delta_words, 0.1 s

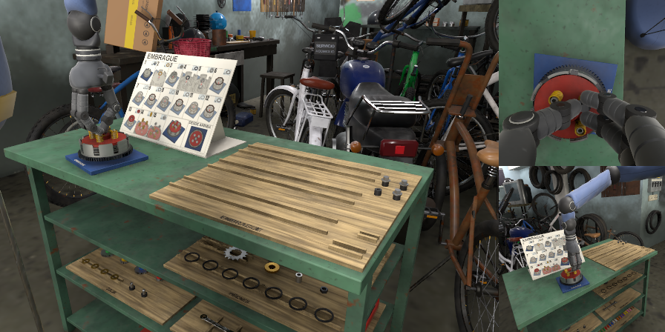R -408 295 1024, -1 100 0, -66 0 -75, 0, tips 0 -12 176, 15 7 175, -15 9 176. Base. Camera 403, 0 37 93, 100 0 0

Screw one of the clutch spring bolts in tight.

R right 1 down 8 near 2 cw 26t500507499i500494498m500499502 B500500500
